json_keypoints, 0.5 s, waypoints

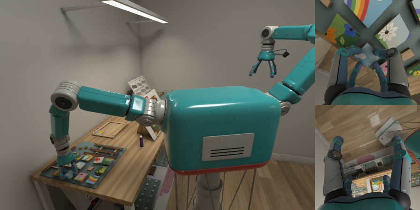R 280 -395 464, 0 0 -100, 0 100 0, 126, tips 0 -73 123, 72 0 123, 0 72 123, -72 0 123. L 123 710 32, -1 0 -100, 93 -38 -1, 37, tips 0 24 122, 26 0 122, 0 -27 122, -27 0 122. Base. Camera -618 287 654, 93 -7 -35, -9 -99 -4
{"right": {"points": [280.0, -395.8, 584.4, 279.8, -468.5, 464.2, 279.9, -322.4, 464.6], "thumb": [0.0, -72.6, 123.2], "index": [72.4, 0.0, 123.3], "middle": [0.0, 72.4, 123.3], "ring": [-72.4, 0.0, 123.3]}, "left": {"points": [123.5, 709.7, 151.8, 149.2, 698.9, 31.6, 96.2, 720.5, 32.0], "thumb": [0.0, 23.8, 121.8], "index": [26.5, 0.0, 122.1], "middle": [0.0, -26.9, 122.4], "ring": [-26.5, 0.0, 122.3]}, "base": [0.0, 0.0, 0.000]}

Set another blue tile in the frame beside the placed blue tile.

{"right": {"points": [280.2, -395.2, 584.6, 280.1, -467.9, 464.4, 280.1, -321.8, 464.7], "index": [72.3, 0.0, 123.3], "ring": [-72.3, 0.0, 123.3]}, "left": {"points": [124.4, 709.8, 172.5, 143.0, 701.5, 52.3, 104.0, 717.5, 52.6], "thumb": [0.0, 21.3, 121.3], "index": [18.5, 0.0, 119.9], "middle": [0.0, -19.6, 120.5], "ring": [-19.1, 0.0, 120.3]}}
